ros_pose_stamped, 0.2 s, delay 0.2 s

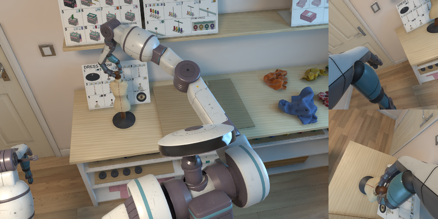R 874 88 1201, -21 -41 -89, 41 79 -46, 21, tips 21 36 153, 34 77 155, 9 78 155. L 503 597 1106, 0 0 -100, -100 0 0, 119, tips 22 14 152, 30 -130 154, 6 -130 154. Base. Camera -305 301 2150, 63 -27 -73, -38 -92 1
right_pose: {position: {x: 0.8744, y: 0.0876, z: 1.2006}, orientation: {x: -0.232, y: -0.943, z: 0.231, w: 0.056}}
right_gripper: {position: 0.0212}
right_thumb: {thumb_x: 0.0215, thumb_y: 0.0359, thumb_z: 0.1532}
right_index: {index_x: 0.0336, index_y: 0.0775, index_z: 0.1546}
right_middle: {middle_x: 0.0091, middle_y: 0.0776, middle_z: 0.1549}
left_pose: {position: {x: 0.5030, y: 0.5969, z: 1.1058}, orientation: {x: 0.707, y: -0.708, z: 0.001, w: 0.001}}
left_gripper: {position: 0.1190}
left_thumb: {thumb_x: 0.0215, thumb_y: 0.0137, thumb_z: 0.1519}
left_index: {index_x: 0.0299, index_y: -0.1297, index_z: 0.1536}
left_middle: {middle_x: 0.0058, middle_y: -0.1302, middle_z: 0.1545}
base: {forward: 0.0000, left: 0.0000, turn_left: 0.000}

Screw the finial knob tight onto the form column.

right_pose: {position: {x: 0.8746, y: 0.0864, z: 1.2005}, orientation: {x: -0.434, y: -0.869, z: 0.213, w: 0.106}}
right_gripper: {position: 0.0050}
right_thumb: {thumb_x: 0.0224, thumb_y: 0.0471, thumb_z: 0.1509}
right_index: {index_x: 0.0325, index_y: 0.0742, index_z: 0.1538}
right_middle: {middle_x: 0.0083, middle_y: 0.0707, middle_z: 0.1527}
left_pose: {position: {x: 0.5029, y: 0.5968, z: 1.1058}, orientation: {x: 0.707, y: -0.708, z: 0.001, w: 0.000}}
base: {forward: 0.0000, left: 0.0001, turn_left: 0.000}
